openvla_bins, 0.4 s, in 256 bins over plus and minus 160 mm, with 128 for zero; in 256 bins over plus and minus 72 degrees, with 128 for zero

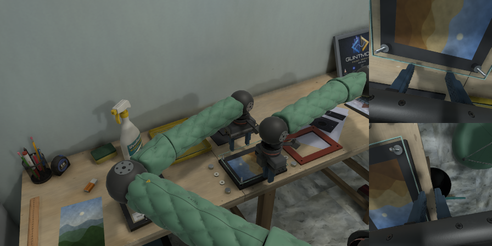R 297 190 1046, 10 80 59, 39 51 -77, 18. L 222 89 1191, 8 79 61, -92 30 -26, 60. Camera 844, -9 -80 -60

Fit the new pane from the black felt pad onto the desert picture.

128 132 131 128 128 128 45 129 132 131 128 128 128 139
